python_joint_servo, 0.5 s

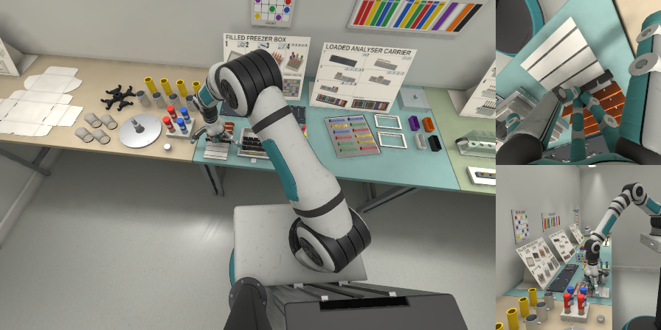R joints -32 53 87 -4 42 44, 566 303 39, -1 -6 -100, 99 -16 0, 2, tips 0 -8 148, 113 -37 129, 6 7 149, -7 7 151, -111 -36 131. Torso joints 779. Base. Camera 6 186 855, 45 -2 -89, -5 -100 0
arm.servo_j([-0.557, 0.930, 1.513, -0.067, 0.734, 0.771])
arm.gripper.move(0.002)
arm.move_thumb(0.000, -0.008, 0.148)
arm.move_index(0.113, -0.037, 0.129)
arm.move_middle(0.006, 0.007, 0.149)
arm.move_ring(-0.007, 0.007, 0.151)
arm.move_little(-0.111, -0.036, 0.131)
torso.move(0.779)
base.move(0.000, 0.000, 0.000)

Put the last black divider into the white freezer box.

arm.servo_j([-0.554, 0.892, 1.531, -0.065, 0.753, 0.766])
arm.gripper.move(0.000)
arm.move_thumb(0.000, -0.002, 0.145)
arm.move_index(0.103, -0.034, 0.136)
arm.move_middle(0.002, 0.004, 0.145)
arm.move_ring(-0.003, 0.004, 0.145)
arm.move_little(-0.108, -0.035, 0.134)
